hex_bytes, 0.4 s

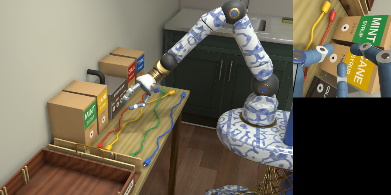R -63 684 1224, -69 58 -44, -72 -64 28, 31, tips 0 -24 147, 20 12 146, -20 12 147. Camera 838, 1 47 88, 100 -2 0

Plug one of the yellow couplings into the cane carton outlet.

8DF6ECC72B149DF86CC7A800800800800800800800800800
